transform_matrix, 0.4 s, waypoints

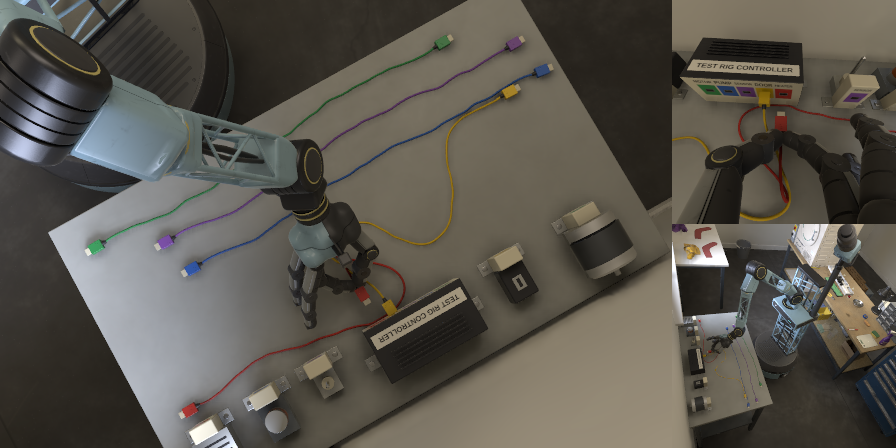R 825 24 58, 67 -19 -72, -28 -96 -1, 0, tips 0 -12 175, 30 95 176, 0 7 177, -30 95 176. Base. Camera 820 -11 1486, -6 6 -100, 72 70 0
matrix: 0.691 -0.278 0.668 0.825 -0.205 -0.961 -0.188 0.024 0.694 -0.007 -0.720 0.058; gripper: 0.000; thumb: 0.000 -0.012 0.175; index: 0.030 0.095 0.176; middle: 0.000 0.007 0.177; ring: -0.030 0.095 0.176
base: 0.000 0.000 0.000

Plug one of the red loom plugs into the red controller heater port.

matrix: 0.689 -0.283 0.667 0.836 -0.207 -0.959 -0.193 0.021 0.694 -0.005 -0.720 0.057; thumb: 0.000 0.002 0.169; index: 0.030 0.089 0.178; middle: 0.000 -0.013 0.167; ring: -0.030 0.089 0.178
base: 0.000 0.000 -0.001
